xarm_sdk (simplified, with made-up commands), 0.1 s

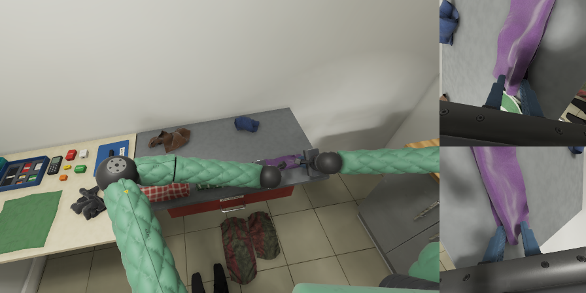R 655 -333 789, 64 -1 -77, 77 -9 64, 27. L 671 -117 789, 64 -8 -77, -77 2 -64, 27. Base. Camera 145 148 1645, 64 -13 -75, -28 -96 -7
right.set_servo_cartesian([654.9, -333.0, 788.9, 140.3, -2.7, 85.6])
right.set_gripper_position(207)
left.set_servo_cartesian([671.1, -117.2, 789.4, -140.1, -2.9, -94.0])
left.set_gripper_position(206)
base.move(0.0, 0.0, 0.0)

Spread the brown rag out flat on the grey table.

right.set_servo_cartesian([652.4, -333.1, 795.2, 141.1, -2.8, 85.6])
right.set_gripper_position(245)
left.set_servo_cartesian([668.7, -117.3, 795.0, -140.8, -2.8, -94.0])
left.set_gripper_position(244)
base.move(-0.1, 0.1, 0.0)
